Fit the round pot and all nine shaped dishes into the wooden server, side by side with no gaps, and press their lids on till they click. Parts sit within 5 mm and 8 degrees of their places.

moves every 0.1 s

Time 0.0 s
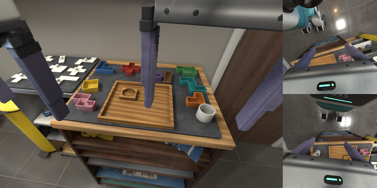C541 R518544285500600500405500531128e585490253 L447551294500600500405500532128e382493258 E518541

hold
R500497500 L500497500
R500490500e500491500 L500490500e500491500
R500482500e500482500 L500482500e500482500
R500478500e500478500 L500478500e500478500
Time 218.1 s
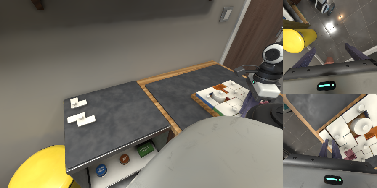C540 R605609341508600497533500594017e620532271 L382595195500600500501500400128e413516128 E452540

R499493501
R499491500
R499492499
R499495500
hold
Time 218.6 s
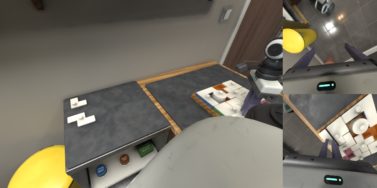C540 R605605341508600497533500594017e620531271 L382595195500600500501500400128e413516128 E452540

hold
hold
R499489502
R496479507e500499507
R488479523
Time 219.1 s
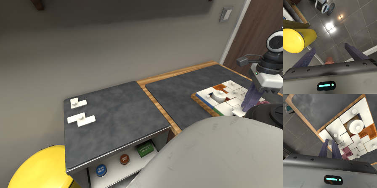C540 R603600344508600497533500594017e620531272 L382596195500600500501500400128e413516128 E452540

R479484538
R474490545
R474495547
R474498548
R473500548e481511551
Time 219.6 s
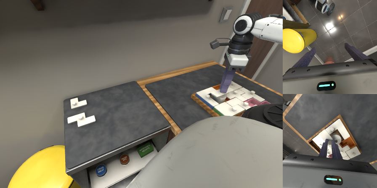C540 R589596369508600496534501594017e614531300 L382596195500600500501500400128e413516128 E452540

R473501547
R474503547
R476511546
R477520543
R481530536
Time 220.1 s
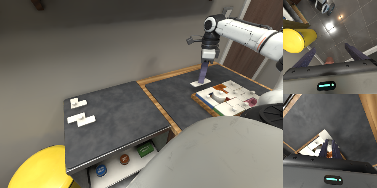C540 R575602393508600496534501594017e599539325 L382595195500600500501500400128e413516128 E452540

R486537527
R493533516
R498524507
R501516502
R501512500
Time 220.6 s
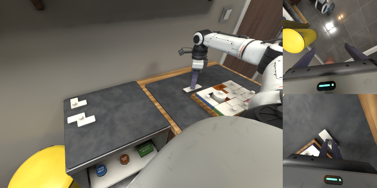C540 R572617399508600497533500594017e592543331 L382595195500600500501500400128e413516128 E452540

R501509499
R500506500
hold
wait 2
R500503500499500500510
hold
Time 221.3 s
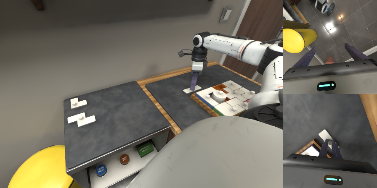C540 R572618400508600497534500594017e592543332 L382596195500600500501500400128e413516128 E452540

hold
R500503500500500500500
hold
hold
hold
hold
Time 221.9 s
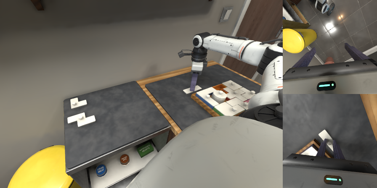C540 R572619399508600497534500594026e592543331 L382596195500600500501500400128e413516128 E452540

R500492500500500500503
R501483500500501500500
R501482500500506499500
R500486500499510498500
R500493500499513498500
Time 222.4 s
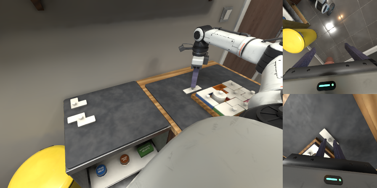C540 R572612399509599495544500590029e592543332 L382595195500600500501500400128e413516128 E452540

R501498500499513498500
R500500500499510499500
R500500500499507500500
hold
R500500500500501500500
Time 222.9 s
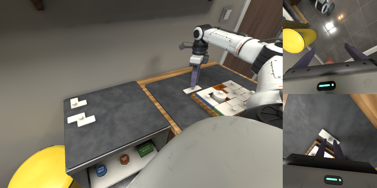C540 R572611399509599493556501583029e590544333 L382595195500600500501500400128e413516128 E452540

hold
hold
R500505499500500499500
R500511499
R500514499
R500513500
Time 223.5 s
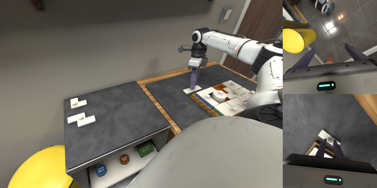C540 R572615399511599493556500583029e590545333 L382595195500600500501500400128e413516128 E452540

R500510500
R500506500
hold
R500501500
hold
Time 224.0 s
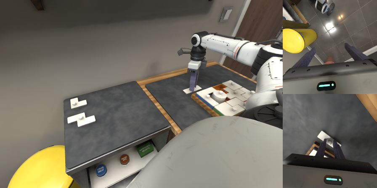C540 R572618399510599493556500583029e590545333 L382595195500600500501500400128e413516128 E452540

hold
R500500500500501500471
hold
hold
hold
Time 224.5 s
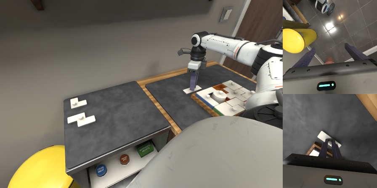C540 R572618399510599493557500582017e590545333 L382595195500600500501500400128e413516128 E452540

hold
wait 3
R500489499
R501478497
R505467491
R510462483
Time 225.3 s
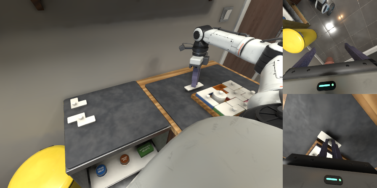C540 R573610397511599493557500582016e592543331 L382595195500600500501500400128e413516128 E452540

R515465474
R519472467e527487472
R521482462e528488467
R523491459
R524497458
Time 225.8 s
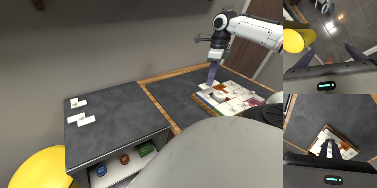C540 R584596379511599494557499582016e607535315 L382595195500600500501500400128e413516128 E452540

R523500457
R523501457
R524500458e516493457
R524502458e514498455
R523505459
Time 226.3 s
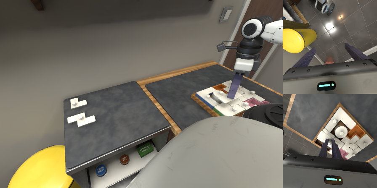C540 R597597355510599493557500582016e617530290 L382596195500600500501500400128e413516128 E452540

R522510461
R520516465
R512518479
R504517493
R500510500
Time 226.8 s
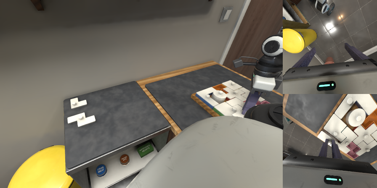C540 R605605341510599493557500582016e619530274 L382595195500600500501500400128e413516128 E452540

hold
R500500500
hold
hold
R500504500
R501508500e501505500
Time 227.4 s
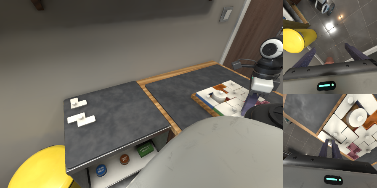C540 R605607341510599492557500582016e619530274 L382595195500600500501500400128e413516128 E452540

R501508500
R500507500
R500506500
R500506500
R500507500
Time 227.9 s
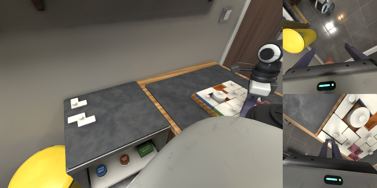C540 R605609341510599492557500582016e620532275 L382596195500600500501500400128e413516128 E452540

hold
hold
R501503498
R501502498
R501502498
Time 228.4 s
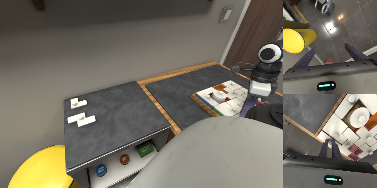C540 R605609341510599493557500582016e620532274 L382596195500600500501500400128e413516128 E452540

hold
R501502498
hold
hold
R501502499
R502502500
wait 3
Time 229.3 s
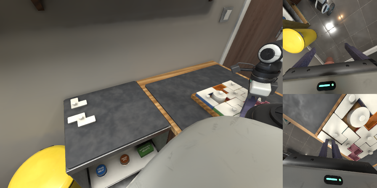C540 R606609341510599493557500582016e620532275 L382596195500600500501500400128e413516128 E452540

R500502501500501500500
hold
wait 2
R499501501
hold
hold
